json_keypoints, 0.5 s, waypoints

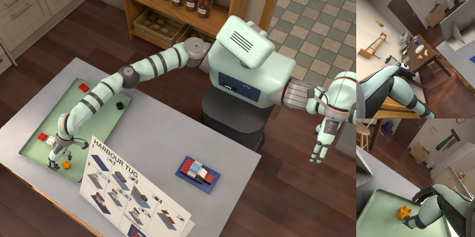R 759 -447 52, 0 0 -100, 94 -34 0, 40, tips 13 13 104, 18 66 105, 3 66 105. L 370 329 336, 0 0 -100, -97 -26 0, 81, tips 13 10 103, 18 -89 104, 3 -90 105. Base. Camera 945 186 1199, -44 -26 -86, -51 86 0
{"right": {"points": [759.2, -447.7, 171.5, 731.0, -437.1, 51.6, 787.6, -457.2, 51.5], "thumb": [12.7, 12.9, 104.2], "index": [17.9, 65.5, 105.2], "middle": [3.4, 65.5, 105.1]}, "left": {"points": [370.3, 329.5, 455.8, 321.4, 316.4, 335.9, 418.6, 342.3, 335.7], "thumb": [12.8, 10.3, 103.3], "index": [17.8, -89.0, 104.3], "middle": [3.5, -89.5, 105.2]}, "base": [0.0, 0.0, 0.000]}

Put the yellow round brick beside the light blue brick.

{"right": {"points": [756.0, -445.5, 166.1, 727.6, -434.9, 46.2, 784.4, -455.1, 46.1], "thumb": [12.9, 12.1, 104.2], "middle": [3.5, 65.1, 105.0]}, "left": {"points": [370.2, 329.4, 455.9, 321.4, 316.3, 336.0, 418.6, 342.2, 335.7], "thumb": [12.7, 10.3, 103.3]}, "base": [0.1, 0.2, 0.000]}
